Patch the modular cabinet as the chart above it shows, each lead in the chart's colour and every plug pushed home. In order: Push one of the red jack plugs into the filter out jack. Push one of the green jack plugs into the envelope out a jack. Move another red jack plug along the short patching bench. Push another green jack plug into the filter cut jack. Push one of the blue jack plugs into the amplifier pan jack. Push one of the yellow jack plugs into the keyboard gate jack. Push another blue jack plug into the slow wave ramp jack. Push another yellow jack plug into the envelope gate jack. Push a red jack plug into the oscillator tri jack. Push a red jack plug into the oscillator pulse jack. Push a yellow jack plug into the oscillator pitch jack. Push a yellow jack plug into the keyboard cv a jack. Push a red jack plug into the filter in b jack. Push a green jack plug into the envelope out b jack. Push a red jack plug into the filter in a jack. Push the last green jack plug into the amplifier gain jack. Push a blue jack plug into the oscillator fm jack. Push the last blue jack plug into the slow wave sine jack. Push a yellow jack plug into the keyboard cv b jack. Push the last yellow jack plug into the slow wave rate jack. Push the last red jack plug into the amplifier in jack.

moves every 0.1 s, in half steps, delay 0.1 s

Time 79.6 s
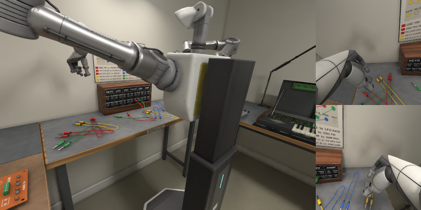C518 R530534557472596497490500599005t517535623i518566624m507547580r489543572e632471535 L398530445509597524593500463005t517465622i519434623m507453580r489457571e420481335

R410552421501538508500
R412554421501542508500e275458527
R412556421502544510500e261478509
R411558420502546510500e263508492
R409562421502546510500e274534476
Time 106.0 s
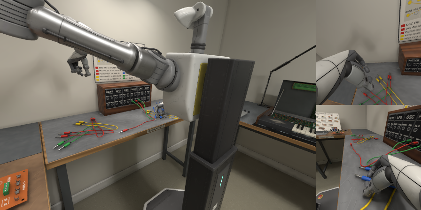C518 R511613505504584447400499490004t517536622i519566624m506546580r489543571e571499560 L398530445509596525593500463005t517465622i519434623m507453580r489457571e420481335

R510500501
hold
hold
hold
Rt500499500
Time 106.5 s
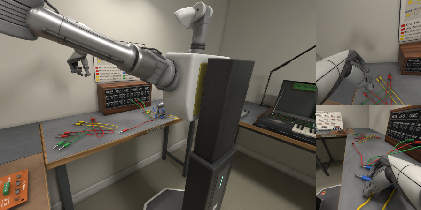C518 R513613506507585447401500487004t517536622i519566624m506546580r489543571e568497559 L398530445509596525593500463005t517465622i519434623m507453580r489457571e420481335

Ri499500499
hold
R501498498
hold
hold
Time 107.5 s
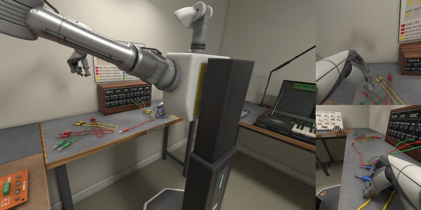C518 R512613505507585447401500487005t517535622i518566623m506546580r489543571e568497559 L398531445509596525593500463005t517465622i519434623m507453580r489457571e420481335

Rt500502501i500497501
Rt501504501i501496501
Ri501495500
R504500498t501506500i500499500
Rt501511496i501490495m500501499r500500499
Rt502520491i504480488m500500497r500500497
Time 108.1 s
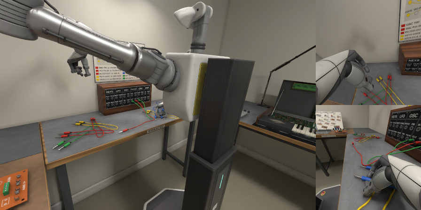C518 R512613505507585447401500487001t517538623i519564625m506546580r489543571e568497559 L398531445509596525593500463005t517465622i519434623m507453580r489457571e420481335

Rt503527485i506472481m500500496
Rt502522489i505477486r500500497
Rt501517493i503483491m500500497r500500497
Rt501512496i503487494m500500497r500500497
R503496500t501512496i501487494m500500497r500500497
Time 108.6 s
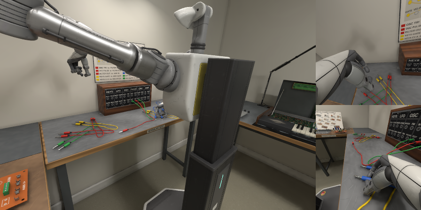C518 R513613505507585447401500487000t518540621i520563623m507547576r489544567e568497559 L398531445509596525593500463005t517465622i519434623m507453580r489457571e420481335

R503492500t501512496m500500497r500501497
R502482501t501512495m500500497r500501497
R502470501
R500456503500504500500t501512495m500500497r500501497
R499448507500516500500
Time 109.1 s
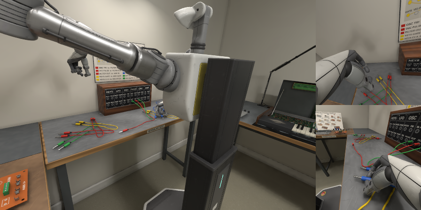C518 R513610506507585447401500488000t518539622i520563624m507547571r489545563e569494558 L398531445509596525593500463005t517465622i519434623m507453580r489457571e420481335

R498446511500530500500
R497450516499544502500m500502499r500501499
R496456517499552502500
R497464519499554502500t502515494i502484491
R496470520500554500500t502518493i502481490
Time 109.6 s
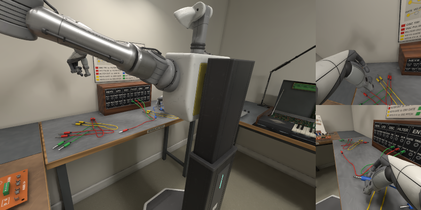C518 R510597509491585448401500517000t518539622i520563624m507548568r489546560e588490558 L398531445510596525593500463005t517465622i519434623m507453580r489457571e420481335

R496474523500556500500t503521491i504479488
R496478523500556500500t503523490i504477486
R493480523502556501500t504526487i503475483e548566491
R489482522502556501500t504527486
R486484522502556501500t504527486
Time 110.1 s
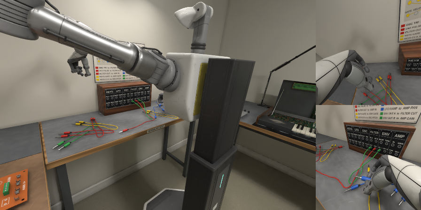C518 R508591515468585458421501561000t518540622i519562623m507549568r489546560e614509555 L399530445509596525593500463005t517465622i519434623m507453580r489457571e420481335

R487486521502556501500t504527487
R487488521502556501500t504527487
R486490519502556501500t504527487e447564512
R484494521502556501500t504527487i506474483e436564513
R483496520502556501500t504527487
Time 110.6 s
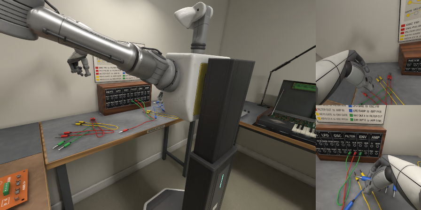C518 R505587522452585479460501592000t518540621i519562623m507549568r489546560e608521557 L399530445509596525593500463005t517465622i519434623m507453580r489457571e419481335

R483496520502554501500t504527487
R480498520501554498500t504527487
R480500520501556498500t504527487e399546500
R479502521501556498500t504527487e397526500
R479502521501556498500t504527487e391502498
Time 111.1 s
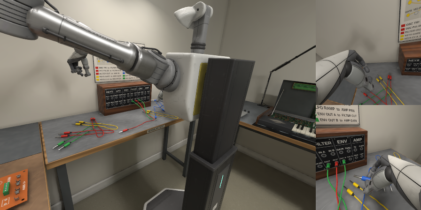C518 R500587530448585504509501600000t518540622i519562623m507549568r489546560e588535559 L398530445509596525593500463005t517465622i519434623m507453580r489457571e419481335

R477504523501556498500t504527487e392484496
R475506526501554498500t504527487e390452495
R472508529500554500500t504527487e392434491
R471508533500556500500t504527487e401440486
R470512535501550498500t504527487e421460484
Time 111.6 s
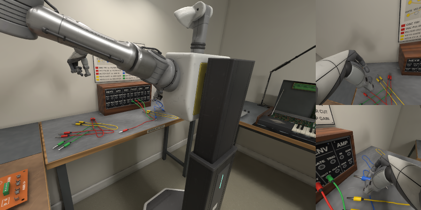C518 R495588538456585528555501584000t518540622i519562623m507549568r489546560e561528558 L398531445509596524593500463005t517465622i519434623m507453580r489457571e420481335

R469514539501536498500t504527487e442474484
R473518537500522500500t504527487e462480488
R477518533t504527487e473476492
R485512524t504527487e483476496
R491506513t504527487e486480495
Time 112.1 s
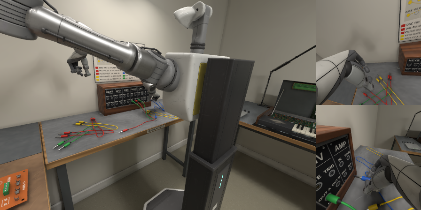C518 R488593548467585540577500564000t518540622i519562623m507549568r489546560e547520555 L398531445509596525593500463005t517465622i519434623m507453580r489457571e420481335

R496502505t504527487e490486496 Le498494506
Rt503522491i505478487m500500499r500501500
R502496501t502517494i504483491m500501498r500501499
Rt501512496i502488494
Rt501512496
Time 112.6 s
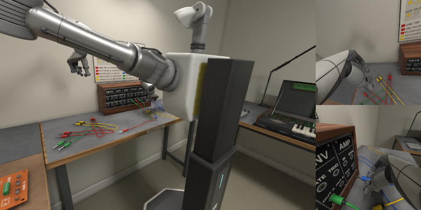C518 R486594550467585540576500564000t518539622i519562623m507549567r489547560e546517554 L398531445510596525593500463005t517465622i519434623m507453580r489457571e420481335

Rt502513495m500499501
hold
R497500503500504500500
R492502509500508500500e484494494
R489502512498508499500e481484494
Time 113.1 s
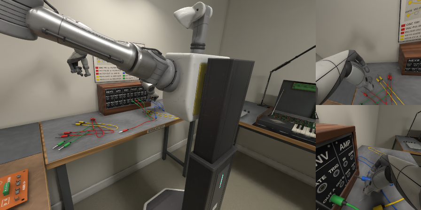C518 R485594550467585540577500564000t518539622i519563624m507549567r489547559e545517554 L398531445509596525593500463005t517465622i519434623m507453580r489457571e420481335

R489498512e484482494
R492498512500502500500e486484495
R494496510e486484495
R496498507e488488495
R498498506t501513495r500500501e488488495
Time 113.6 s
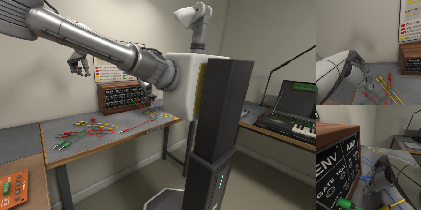C518 R483594553469586541580500561000t518539622i519563624m507548567r489547559e541512553 L398531445509596525593500463005t517465622i519434623m507453580r489457571e420481335

hold
hold
R503498500t501513495
Rt501513495
R502498501t501513495
R498498506t501513495
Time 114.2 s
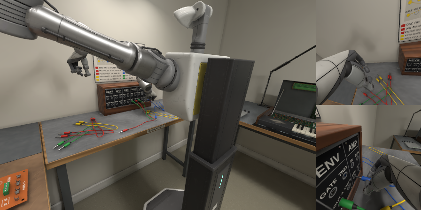C518 R482594554469586541579500561000t518539622i519563624m507548567r489547560e540511552 L398531445510596525593500463005t517465622i519434623m507453580r489457571e420480335

R494498510t501513495
R492498512t501513495i503487493
R492498512t501513495
R494498510t501514494i503486492
R495500509t502517493i503483490
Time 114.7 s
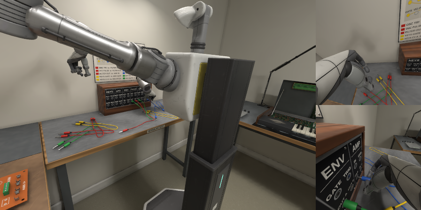C518 R480594556469586541579500561000t518539622i520563624m507548567r489547560e540510552 L398530445509596525593500463005t517465622i519434623m507453580r489457571e420480335

R498500506t502520492i503480489
R498498506t503522490i505479487
R498498506t503525488i505476485
R498500509t503527487i506474483
R496500510t503527487
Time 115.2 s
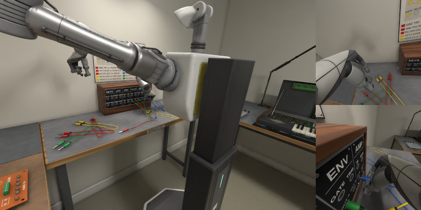C518 R479594557469586541580500561000t518540621i519562623m507548567r489547560e540511552 L399530445509596525593500463005t517465622i519434623m507453580r489457571e420480335

R495498509t503527487
R494498510t503527487
R491500513t503527487
R488500516t503527488
R487498518t503527487
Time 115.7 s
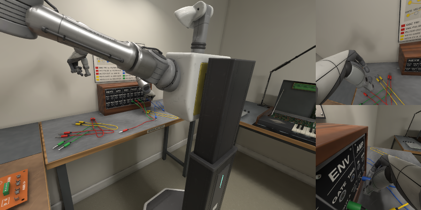C518 R479594558469586541579500561000t518539621i519562623m507548567r489547560e539511552 L399530445509596525593500463005t517465622i519434623m507453580r489457571e419480335

R490498515t503527487
R490498515t503527487
Rt503527487
R490498515t503527487
Rt503527487
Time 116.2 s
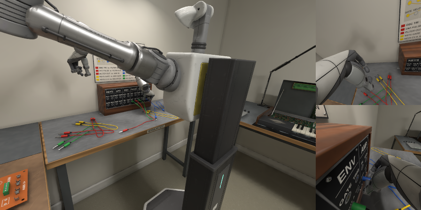C518 R477594560469586541579500561000t518539621i519562623m507548567r489547560e539511551 L399530444509596525593501463005t517465622i519434623m507453580r489457571e419480335

Rt503527487
R492498512t502521492i504480489
R498498506t500507498i501493497
R503498500500500500500t500499500i500500501
R504500498i500501500
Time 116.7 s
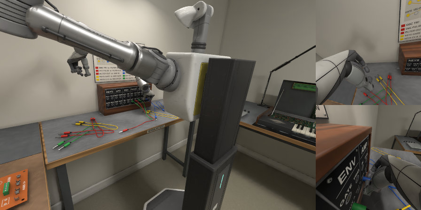C518 R477594560469586541579500561000t518539622i519563623m507548567r489547560e539511551 L398530445509596525593500463005t517465622i519434623m507453580r489457571e419480335

R504498498t500499500
R507490495i500500499
R511480491
R519468482
R528456474500498500500i500501500m500499504r500498504
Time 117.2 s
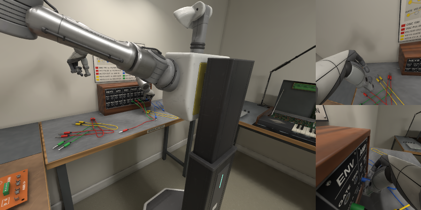C518 R478592559469586541579500561002t518537622i519564623m507548567r489547560e540509552 L398531445509596525593500463005t517465622i519434623m507453580r489457571e420480335

R543444463500488500500t500499500i500502500m500498507r500497507
R555440458500476500500i500502501m500498508r500497507e533424505
R572438454500466500500t500498501m500498505r500498507e550414506
R585442452500460500500m500499504e570424511
R596452451500456500500m500500502r500500503
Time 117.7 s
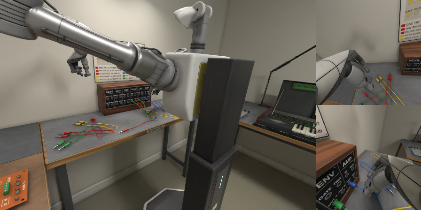C518 R491577548461585535566500575003t517536622i519566624m507546576r489543569e548494554 L398531445510596525593500463005t517465622i519434623m507453580r489457571e420481335

R599462453500456500500m500500502
R591476460500464500500m500501502r500500501
R579490468500474500500
R558502476500486500500m500501502
R540508484500494500500
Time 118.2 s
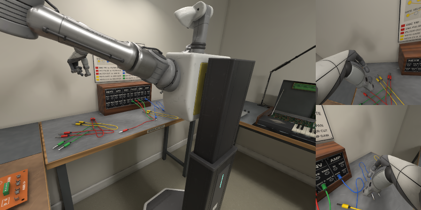C518 R513570537451585521540500592004t517535623i519566624m507546579r489543571e570484556 L399530445509596525593500463005t517465622i519434623m507453580r489457571e420480335

R522510493500498500500
R511510496m500501501
hold
hold
hold
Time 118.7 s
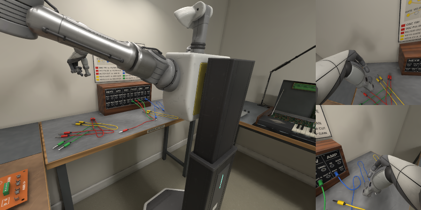C518 R516573535451585520538500592005t517535623i519566624m507547580r489543571e572486557 L398531445510596525593500463005t517465622i519434623m507453580r489457571e420480335

B500504500
B500516500
B500532500
B500544500
B500548501
B500544501
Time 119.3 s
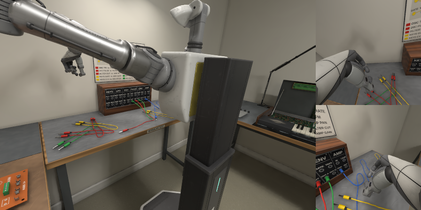C518 R509573529451585520538500592005t517535623i519566624m507547580r489543571e564486550 L391530439509597524593501463005t517465622i519434623m507453580r489457571e411480328

B500532501
B500515500
hold
hold
hold
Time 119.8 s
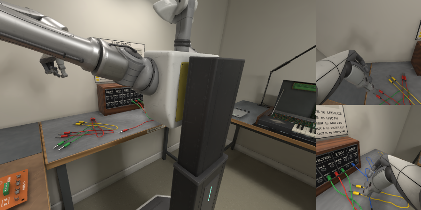C518 R497573519451585520538500592005t517535623i519566624m507547580r489543571e554486541 L379531428510596525593500463005t517465622i519434623m507453580r489457571e400480319

L494502492498500499500
hold
hold
hold
hold
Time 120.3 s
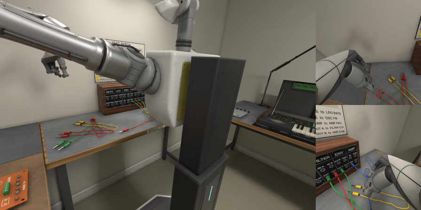C518 R497572519451585520538500593005t517535623i519566624m507547580r489543571e553486541 L379531428510597524593500463005t517465622i519434623m507453580r489457571e401480319

hold
hold
R498514499
R497532500
R496556502
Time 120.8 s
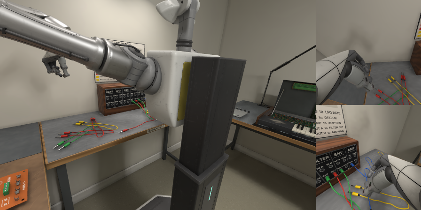C518 R497573519451585520538500593005t517535623i519566624m507547580r489543571e553486541 L380530429510597524593500463005t517465622i519434623m507453580r489457571e401480319

R493572505
R492582503
R492580503
R494566500e475552502
R499548502
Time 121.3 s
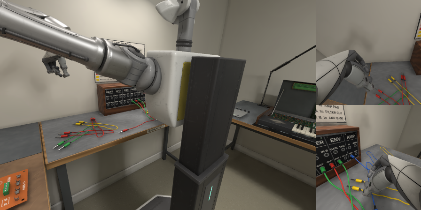C518 R494592520451585520538500593005t517535623i519566624m507547580r489543571e546503543 L380531429510597524593500463005t517465622i519434623m507453580r489457571e401480319

R500528500
R503514500
R504504498
hold
hold
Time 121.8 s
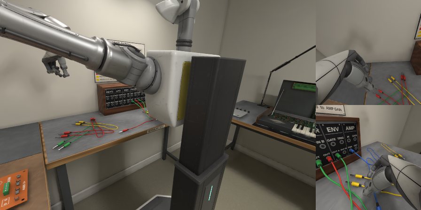C518 R494599521451585520538500593005t517535623i519566624m507547580r489543571e543508543 L380531429510597524593500463005t517465622i519434623m507453580r489457571e401480319

hold
R489504504501498498500
R475510510504496498500
R464522514510494498500
R463534515513492498500
